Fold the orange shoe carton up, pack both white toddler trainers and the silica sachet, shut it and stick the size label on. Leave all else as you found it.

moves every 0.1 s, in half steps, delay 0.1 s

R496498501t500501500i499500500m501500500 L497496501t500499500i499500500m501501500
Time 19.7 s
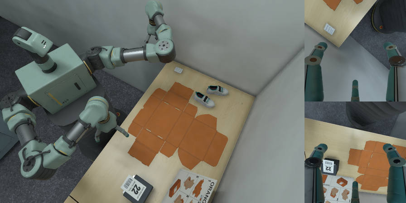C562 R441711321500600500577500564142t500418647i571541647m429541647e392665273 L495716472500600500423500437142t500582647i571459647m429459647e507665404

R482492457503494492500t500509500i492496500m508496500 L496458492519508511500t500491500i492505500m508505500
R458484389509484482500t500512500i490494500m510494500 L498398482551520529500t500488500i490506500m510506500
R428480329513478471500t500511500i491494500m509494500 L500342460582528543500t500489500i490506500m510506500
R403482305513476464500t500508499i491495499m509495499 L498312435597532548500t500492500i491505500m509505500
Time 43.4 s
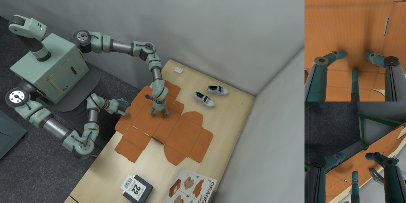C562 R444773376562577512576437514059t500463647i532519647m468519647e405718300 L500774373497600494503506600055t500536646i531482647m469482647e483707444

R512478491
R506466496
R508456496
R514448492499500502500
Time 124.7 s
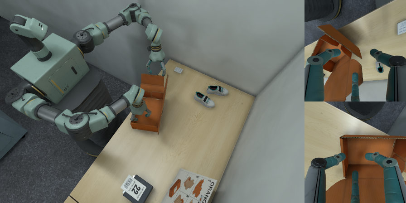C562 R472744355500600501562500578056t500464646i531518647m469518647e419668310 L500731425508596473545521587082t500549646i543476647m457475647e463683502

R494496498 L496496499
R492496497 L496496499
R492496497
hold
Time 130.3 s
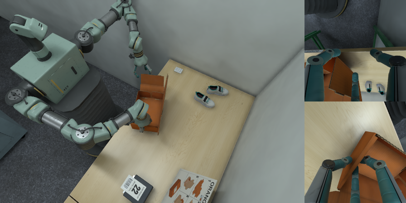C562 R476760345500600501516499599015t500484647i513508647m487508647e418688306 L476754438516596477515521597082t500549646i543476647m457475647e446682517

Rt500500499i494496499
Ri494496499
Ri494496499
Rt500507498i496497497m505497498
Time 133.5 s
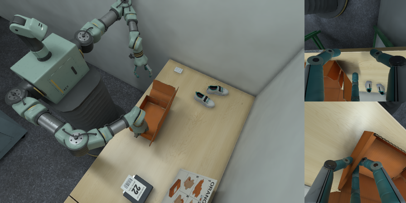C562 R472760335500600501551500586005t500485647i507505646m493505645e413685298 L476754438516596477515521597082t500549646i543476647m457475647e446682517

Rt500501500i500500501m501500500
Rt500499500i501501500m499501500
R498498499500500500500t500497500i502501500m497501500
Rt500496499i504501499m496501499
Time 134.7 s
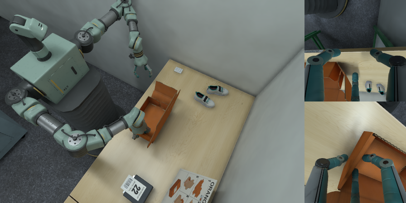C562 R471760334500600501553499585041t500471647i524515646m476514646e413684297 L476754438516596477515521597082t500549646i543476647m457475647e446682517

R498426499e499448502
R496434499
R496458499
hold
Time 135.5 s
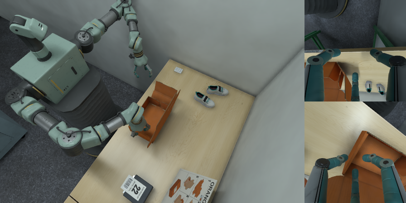C562 R471747334500600501553499585042t500471647i525515646m475514647e413675298 L476754438516596477515521597082t500549646i543476647m457475647e446682517

R540508594500520500500 L561478501500554500500
R544518595500522500500 L566480499499556502500
R530556569m498501500 L569486480499540502500
R514598537 L570494460500522500500
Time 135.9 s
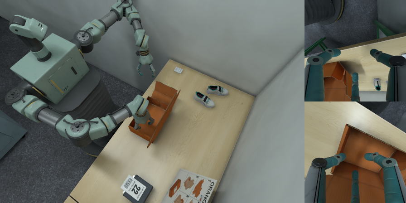C562 R478750349499600501562500579055t500464647i531518646m469518647e421678312 L486752438508596473541521588082t500549646i543476647m457475647e450683514

R501622509 L569498444e571522441
R496622501 L568502437
R496600499 L561510433
R495576502 L549516430
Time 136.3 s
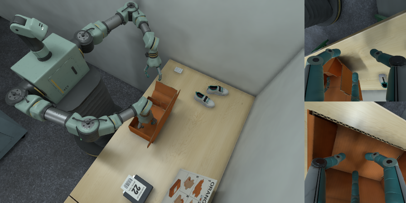C562 R480767351499600501563500577056t500464647i531518646m469518647e422689314 L496752430506596473547521586082t500549646i543476647m457475647e458686507

R497544503 L529514449
hold
L503500491
hold
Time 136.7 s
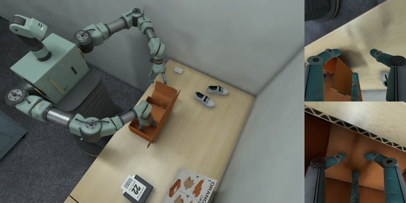C562 R480775352500600500563500577056t500464646i531518646m469517646e422695316 L503754421507596473547521586082t500549646i543476647m457475647e466689499

Ri500501501
hold
Rm500501501 L487490483491500488500
Rt500504499i495498499m505498499 L464476453477502468500
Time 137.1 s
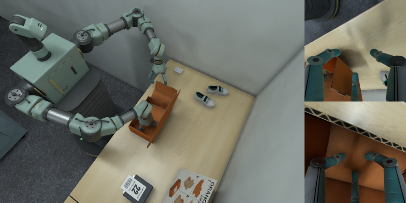C562 R480775352500600500563500578056t500463646i531518646m469517646e422695317 L503754421507596473547521586082t500549646i543476647m457475647e466689499

Rt500506499i493497499m507497499 L449466430474502467500
L450462422484502486500
Ri494497499m506497499 L459472425497502508500
Ri497498500m503498500 L466484430506502519500
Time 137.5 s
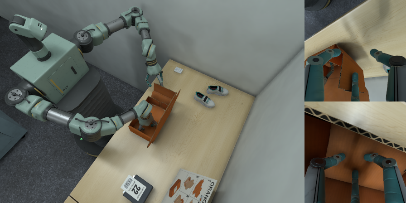C562 R480775351500600500563500578050t500464646i527516645m473516645e422695317 L497750412520591462550523583082t500549646i543476647m457476647e464690500

Rt500504500i500499500m499500500 L463502431506502513500
Rt500502500i502501501m498501501 L456518429499500496500
Ri503502501m497502501 L454524432492500482500
Rt500501500i504502501m496502501 L465522445487500476500
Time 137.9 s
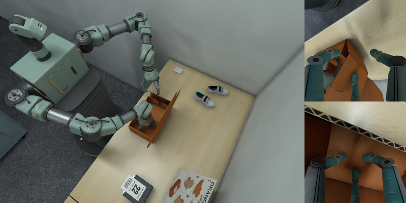C562 R480775351499600499563501577046t500465646i525515645m475515645e422695317 L491750400514592464550525583082t500549646i543476647m457476647e472692490

Rt500501501 L480518455478502477500
Rm495503502 L496518458469508480500m501499500
Ri505502502 L505514463468510484500
Rt500500501 L504508476478510490500
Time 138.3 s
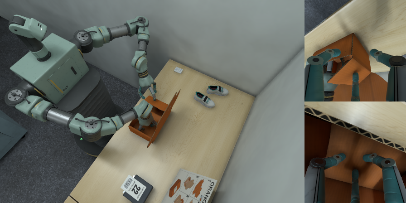C562 R480775351499600499563501577048t500464646i526515645m474515645e422695317 L487754390526584452555529579082t500549646i543476647m457476646e471699489

R496514501 L502502488
L499500496496502499500
hold
Ri504502501 Lm500498500
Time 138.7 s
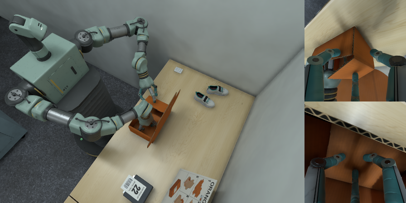C562 R480775351500600500563501578048t500464646i526515645m474515645e422695317 L488754388526579445558532575083t500549646i543476647m457476646e470700490

L497498497502498501500i499500500m501500500
L493498485514488507500t500495500i494503500m506503500e527496456
L487498472527482512500t500493500i492504499m509505499e547492417
L489500471535498510500i492504499
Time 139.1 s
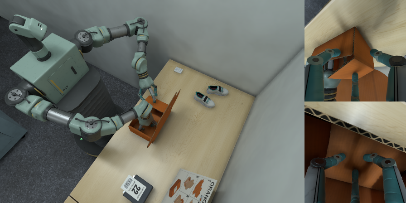C562 R480775351500600499563501578049t500464646i527515645m474515645e422695317 L488754388527580447556532576082t500549646i542476647m458475646e471700489

L497502478534524506500t500494499i491503499m508504499
Rm496502501 L506508489532550505500t500494499i491502499m507504499
L510512495532562505500t500494499i491502499m507503499
L511520498537560505500t500495500i492503500m506503500
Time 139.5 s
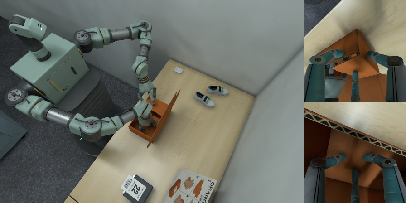C562 R480775351500600500563501578049t500464646i527516645m474515645e422695317 L487756385517591462564519574064t500539646i536480646m466481645e478696476

L509524499539550504500t500496500i492505499m506502500
L504526499537536503500t500496500i491507499m506502500
L501526503532524501500t500496500i491508499
L499524504523512496500i493507499
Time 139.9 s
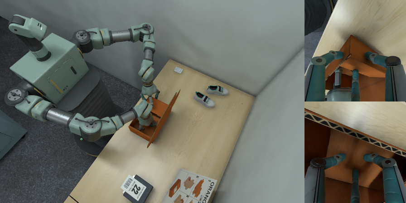C562 R480775351500600500563501578049t500465646i527516645m473516645e422695317 L487759385506597479582507557056t500536646i533479646m470484645e482695466

L497524508516504491500t500496499i493508498
L497522509509496486500t500495499m504502499
L495520509505492485500t500495499i493507498m505503499
L493518508503488480500t500493499i490508498m509506498
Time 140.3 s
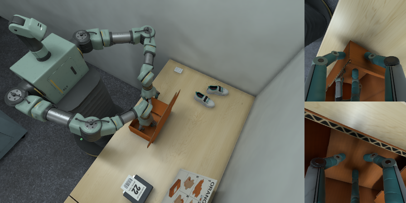C562 R480775351500600500563501578049t500465646i527516645m473516645e422695317 L487763386509599487584499555051t500533645i530483645m472484645e483695464

L490516509500486477500t500493499i489507498m510506498
L490514511494482476500t500492498i489507497m511506497
L491512512484480479500t500490498i488507497m510506497
L495512515475480487500t500489497i489507497m509506497
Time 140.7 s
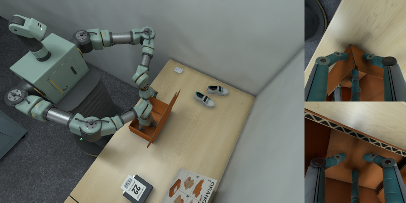C562 R479775351500600500563501578049t500465646i527516645m473516645e422695317 L485765388523596487578490562035t500527645i523487644m480488644e482697465

L499510515470484493500t500490497i490507498m508507497
L500508513477488498500t500490496i490507497m509508495
Lt500492497i487507496m512508494
Lt500492497i487507495m514508493
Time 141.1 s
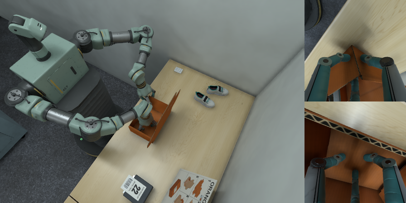C562 R479775351500600500563501578049t500465646i527516645m473516645e422695317 L485766390528593476572496569029t500522644i520489643m480488645e479700472

Lt500492497i487507494m515509492
Lt500491496i486508493m515510492
Li485509493
Lt500490495i484509492m514511491
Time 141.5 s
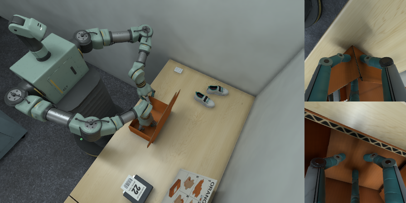C562 R479775351500600500563500578049t500465646i527516645m473516645e422695317 L485766390528593475571497570026t500521644i518489643m483488644e479700473

Lt500489495i483510491m515511491
R496506501t500503500i500500501m500500501 Lt500488495m515512490
R497464501t500511498i491494498m510494498 Li482511490m516512490
R499412502505502498500t500519494i480488492m520488492e497440478 Lt500487494i481511489m516513489
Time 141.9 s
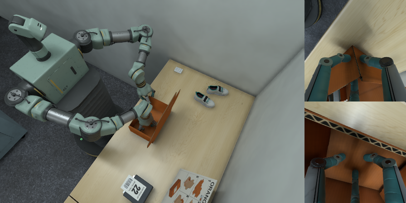C562 R479775351500600500563501578049t500465646i527516645m473516645e422695317 L485766390528593475571497570024t500521643i518489643m485488643e479700473

R509366503516502491500t500525490i472484485m528484485e488414457 Lt500486493i481512488m516513489
R516348508528498482500t500516494i481489490m519489490 Lt500485493i482512489m516512489
R524366517541486468500t500494506i508504508m493504508 Lt500485493i482513489
R533394527550474456500t500496509i510507511m490507511 Li483513489
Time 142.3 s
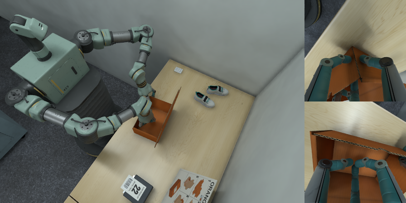C562 R481758352504600507563492577000t500489638i506502636m494502636e421684311 L486767390529593475571497570020t500520643i515489643m488490642e479700473

R547428545552474451500m492506509
R561456567549478452500t500503502i500501503m499501503 L498500499
R575478593545488459500
R580496612543494464500 L498500499498500499500i484514488m513511490
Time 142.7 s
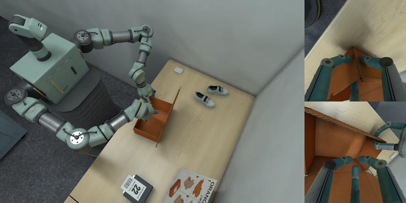C562 R489744360525590536546456577018t500484647i516509647m485509647e415687301 L485767390529593475571497570019t500521643i514490643m489490642e479700473

R578510624536498473500
R571520622527500480500
R547518587516502487500 L498500499
R523512549 Li485515488
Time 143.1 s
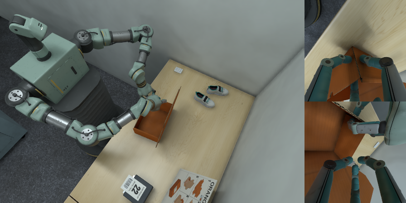C562 R503744380538575555534434566015t500485647i513508647m487508647e419700313 L485767390529592475571497570019t500521643i514490643m489490642e478700473

R505502515503502497500
hold
R496498501 L498500499
hold
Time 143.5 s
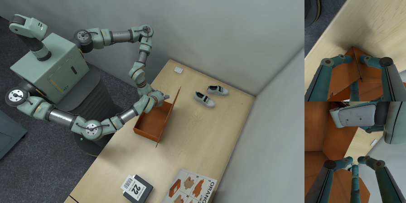C562 R507745386540571557533430564015t500485647i513508647m487508647e421703318 L485767390529592475571497570019t500521643i514490642m489490642e478700473

Lt500484492i486515489m512511491
hold
R496498501
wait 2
R502508505498492499500 Li486516489
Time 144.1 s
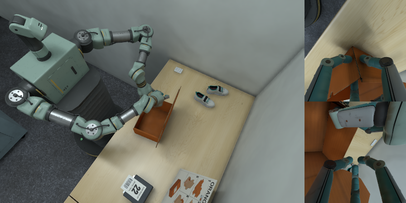C562 R507746386540571557533430564015t500485647i513508647m487508647e421703318 L485767390529592475571497570019t500521643i514491642m489490642e478700473

R509518510498486499500
R512524513498482499500
R512524513500482500500
R505520508500486500500 L501500504
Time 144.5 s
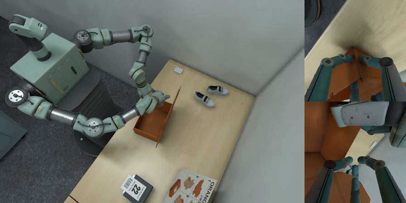C562 R508748387537572559529431566015t500485647i513508647m487508647e422704323 L485767390529592475571497570019t500521643i515491642m489490642e478700473

R497516501 L502500507
R494514494 L504500512
R493514491 L504500512
Rt500495502 L504500512i487515489m511512491
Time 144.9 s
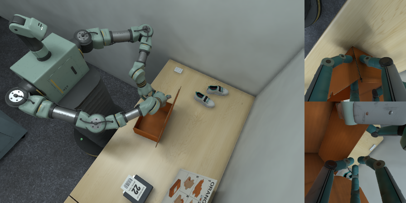C562 R509751388533572561525431568011t500490645i513508647m487508647e423706328 L486767391528592474571497570018t500520643i514492642m489490642e478700475

Rt500492503
Rt500489504 Li487514490m512512491
Rt500487505
Rt500486506
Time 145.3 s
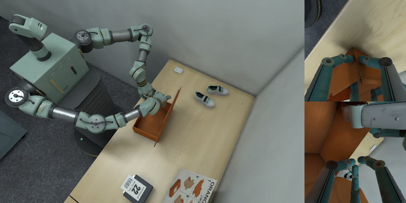C562 R509752388533572561524431568010t500492643i513508647m487508647e423706328 L486767392528592474571498570016t500518642i514494641m489491642e478700475

Rt500484506 Lm512512490
R496502499t500483506 Li487512491
R497498501t500482506 Lm512512490
R497498501t500482506
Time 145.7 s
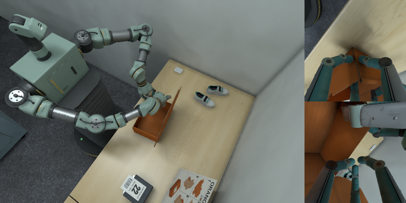C562 R509751388533572561524431568012t500489645i513508647m487508647e423706328 L486767392528592474571498570015t500518642i514494641m489491642e478700475

Rt500483506
hold
R495508496t500486504 Lm512512490
R494514494
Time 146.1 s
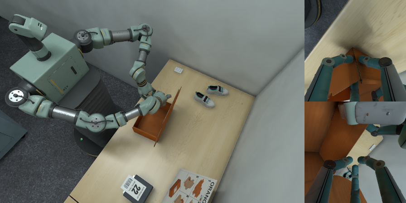C562 R509750389533572561525431568015t500484647i513508647m487508647e423705328 L486767392528592474571497570015t500518642i514494641m489491642e478700475

R495522492
R493528489
R493532489 Li487511491
R493536489 Lm511511491
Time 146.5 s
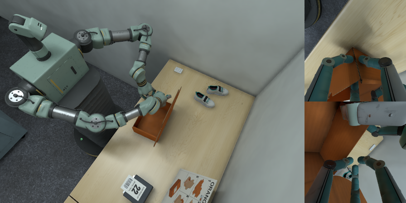C562 R509751388533572561524431568013t500488645i513508647m487508647e423706328 L486767392528592475571497570014t500518642i514494641m490493641e478700475

R493540489t500481507 Lm510510492
R493544489t500478508 Lm509508493
R493546491t500474509 Lt500482491i483514489m512509492
R494544494t500470510 Lm509507495
